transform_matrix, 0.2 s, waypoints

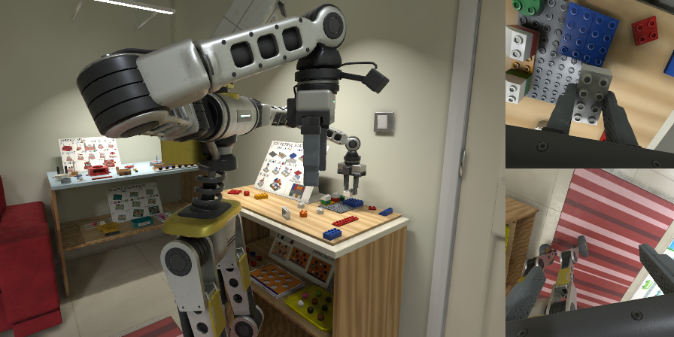R 349 -331 350, 0 0 -100, 0 -100 0, 110. L 406 530 98, 0 -1 -100, 86 -51 0, 30. Base. Camera 402 -811 442, -31 93 -18, 95 31 -2
right matrix: 1.000 0.000 0.001 0.349 0.000 -1.000 0.000 -0.331 0.001 0.000 -1.000 0.350; gripper: 0.110
left matrix: 0.510 0.860 0.000 0.406 0.860 -0.510 -0.006 0.530 -0.005 0.003 -1.000 0.098; gripper: 0.030
base: 0.000 0.000 0.000

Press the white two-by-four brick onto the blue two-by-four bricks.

right matrix: 1.000 0.000 0.000 0.349 0.000 -1.000 0.000 -0.331 0.000 0.000 -1.000 0.350
left matrix: 0.576 0.817 0.000 0.427 0.817 -0.576 -0.006 0.566 -0.005 0.003 -1.000 0.085; gripper: 0.020
